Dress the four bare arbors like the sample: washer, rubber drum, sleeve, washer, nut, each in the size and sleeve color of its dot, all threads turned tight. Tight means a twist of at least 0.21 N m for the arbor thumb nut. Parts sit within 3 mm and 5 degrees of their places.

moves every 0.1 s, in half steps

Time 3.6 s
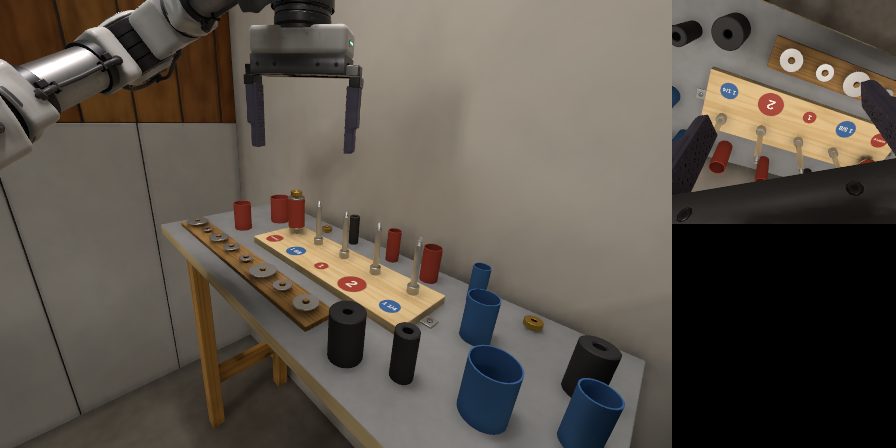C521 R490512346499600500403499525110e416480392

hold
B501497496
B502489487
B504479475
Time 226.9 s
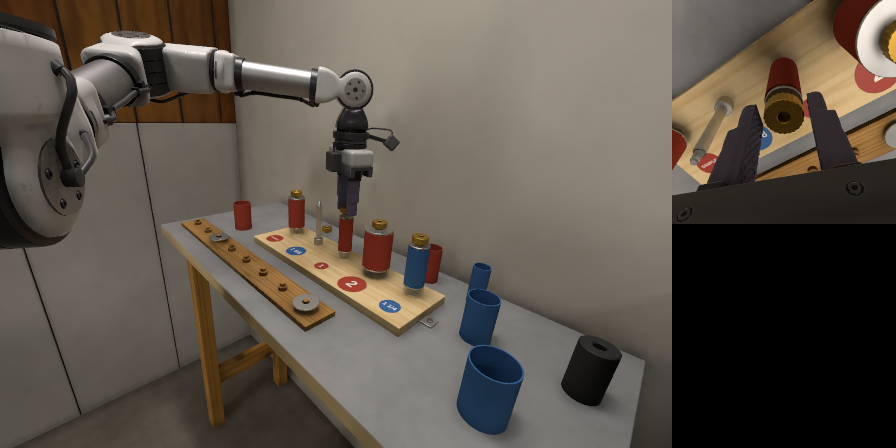C521 R508550400499600500547500412035e418486388

R500500500500394500500e499506502
R500500500500416500500
R500500500500458500500
hold
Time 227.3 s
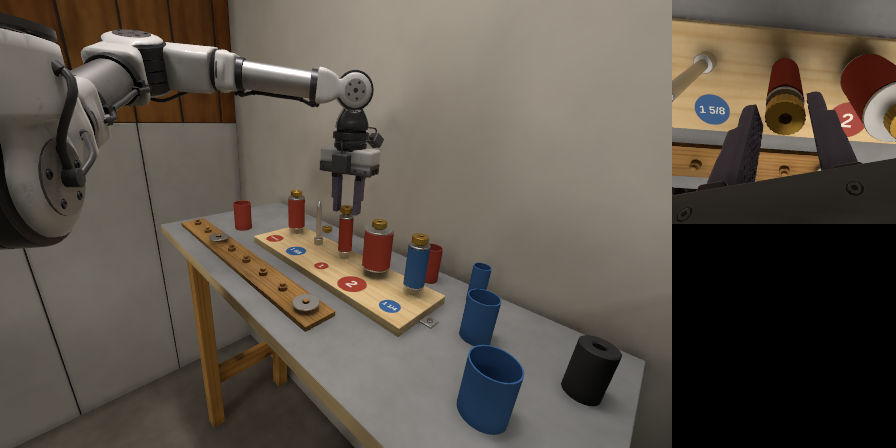C521 R508551400499600500587501451035e418486388

hold
R499500502500500500487
hold
R500500500
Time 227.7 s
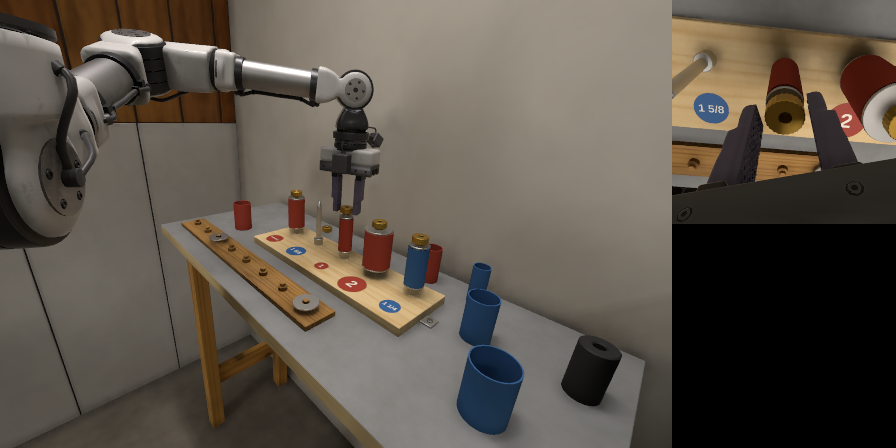C521 R508550400499600500587501451035e418486388

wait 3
R498500499500500500494
hold
hold
R500500500500544500500
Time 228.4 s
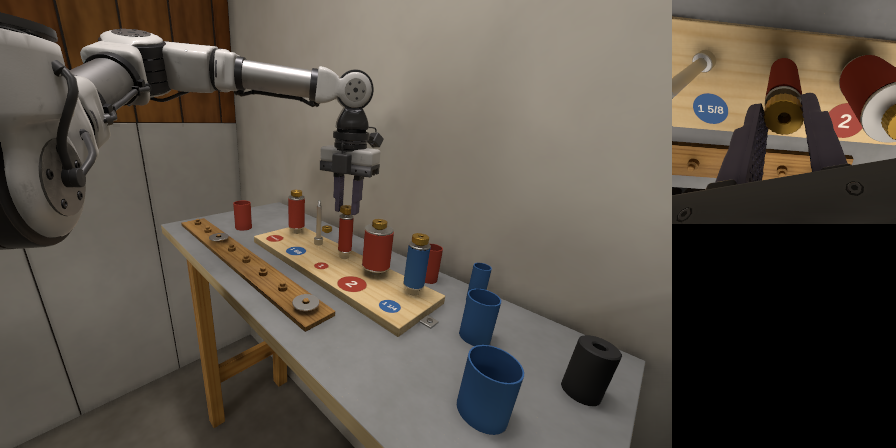C521 R508550400500600500587500451027e418486388

R500500500500588500500
R500500500500606500500e497534510
R498500499500608500500
R498500499500608500500
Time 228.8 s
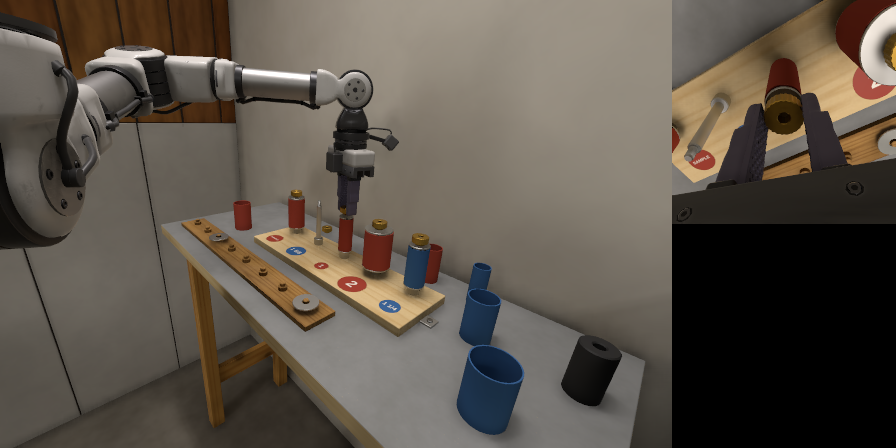C521 R508550400500600500535500406027e418492390

R497500501500608500500
R499500502500608500500
R500500500502608501500
R500500500502608501500
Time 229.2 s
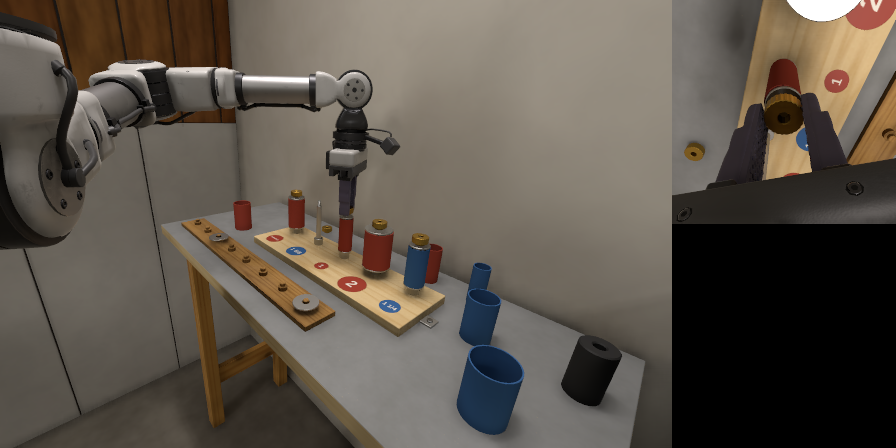C521 R508551399500600500458500409027e418496391

R497500501500608500500
R497500501500606500500
R497500501500606500500
R499500502500608500500
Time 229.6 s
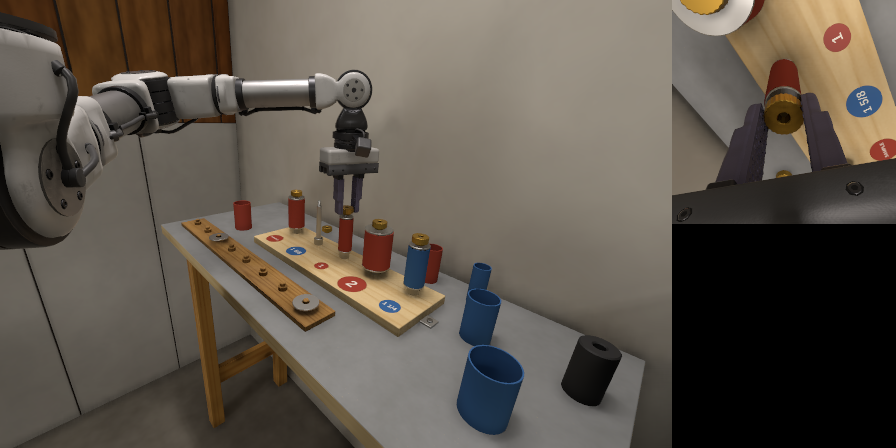C521 R508551399500600500406500466027e418500391

R499500502500608500500
R499500502502608501500
R497500501502608501500
R497500501500608500500
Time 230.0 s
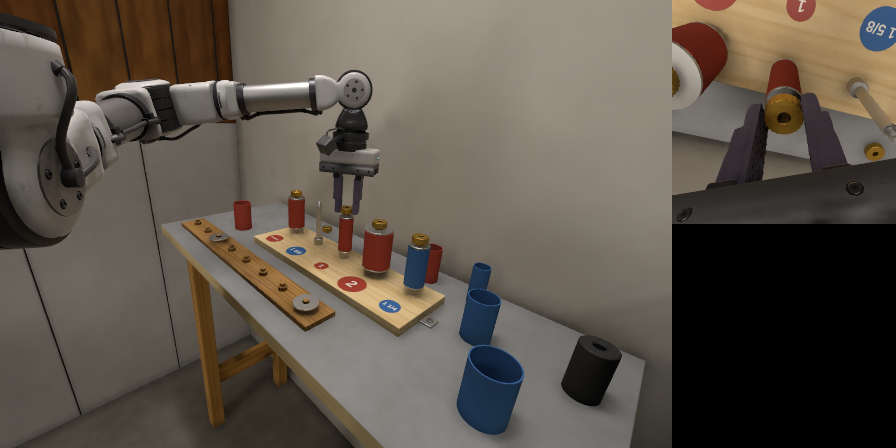C521 R508551399500600500410500544027e418503392

R497500501500608500500
R497500501500608500500
R497500501500600500510
R497500501500564500508
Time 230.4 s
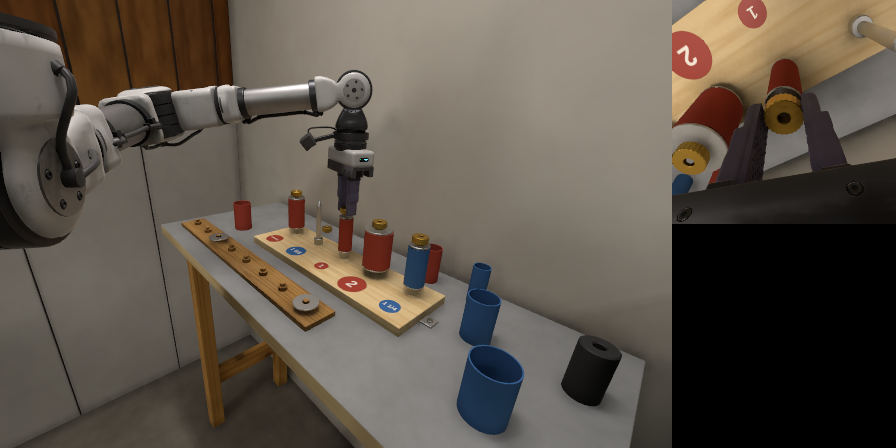C521 R508551399500600499466501594027e419506392

hold
hold
hold
hold
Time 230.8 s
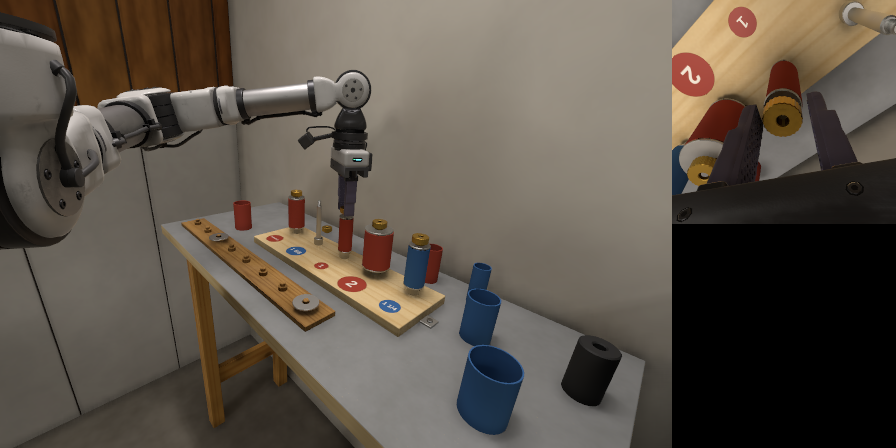C521 R508551400500600499476501597035e418506392

R503500499500492500500
R503500499500456500500
R500500500500418500500e498494499
R500500500500398500500
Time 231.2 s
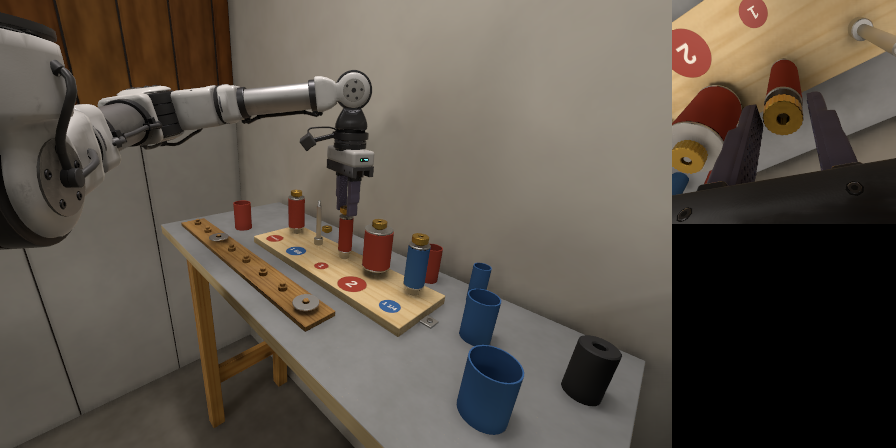C521 R508551400500600499448500585035e418505392

R500500500500394500500
R500500500500394500500
R500500500500394500500
R500500500500392500500
